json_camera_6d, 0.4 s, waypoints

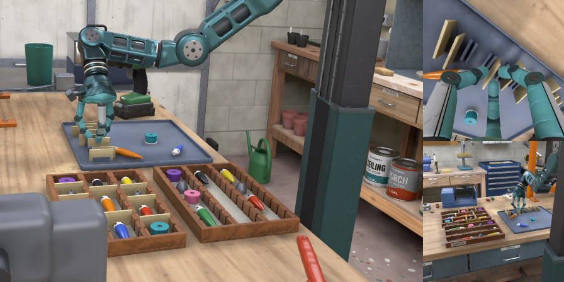R -302 -16 1444, -8 95 30, -44 -30 84, 19, tips 0 -18 153, 15 9 152, -15 9 152. Base. Camera 490, 8 -95 -30
{"arm": {"position": [-0.302, -0.016, 1.444], "rotation": [-0.894, 0.066, -0.443, -0.441, -0.303, 0.845], "gripper": 0.019, "thumb": [0.000, -0.018, 0.153], "index": [0.015, 0.009, 0.152], "middle": [-0.015, 0.009, 0.152]}, "base": [0.000, 0.000, 0.000]}

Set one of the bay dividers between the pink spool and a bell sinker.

{"arm": {"position": [-0.303, -0.009, 1.446], "rotation": [-0.894, 0.064, -0.444, -0.441, -0.304, 0.844], "gripper": 0.000, "thumb": [0.000, -0.008, 0.153], "index": [0.007, 0.004, 0.153], "middle": [-0.009, 0.005, 0.152]}, "base": [0.000, 0.000, 0.000]}
